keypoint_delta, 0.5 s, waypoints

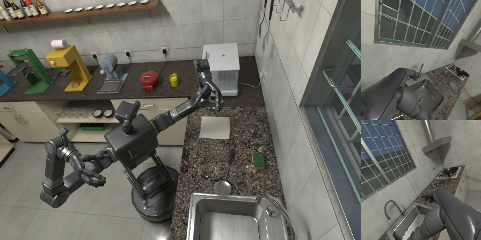R -403 670 424, 88 46 9, 17 -12 -98, 96, tips 15 -12 123, 21 106 124, 4 106 125, -13 107 122, -28 104 102. L 29 672 720, -42 52 -74, -86 3 51, 96, tips 15 12 123, 23 -106 124, 6 -106 125, -10 -39 71, -22 -38 64. Camera 1206, -11 72 69, 99 15 0

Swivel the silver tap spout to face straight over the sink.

R516518500488502514504503517 L514528465511508489520511506t500500500i498500500m500500500r500500497l501500497
